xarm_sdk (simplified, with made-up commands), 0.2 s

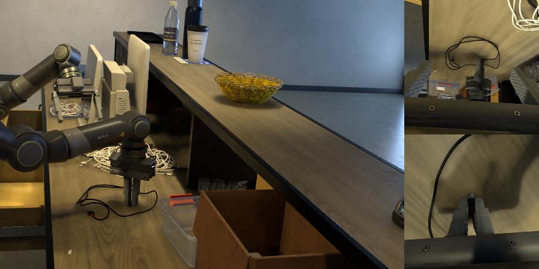R 651 -18 16, 2 1 -100, -83 56 -1, 9. L 531 250 174, 17 -62 -76, 97 26 0, 110. Camera 406 -1380 600, 29 92 -27, 96 -27 9
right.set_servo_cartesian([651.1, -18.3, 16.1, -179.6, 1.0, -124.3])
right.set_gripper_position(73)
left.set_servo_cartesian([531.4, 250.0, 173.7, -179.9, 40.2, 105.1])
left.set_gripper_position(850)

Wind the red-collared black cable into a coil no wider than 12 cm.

right.set_servo_cartesian([639.2, -18.7, 16.2, -179.9, 0.0, -149.3])
right.set_gripper_position(0)
left.set_servo_cartesian([531.5, 250.1, 173.6, -179.9, 40.2, 105.0])
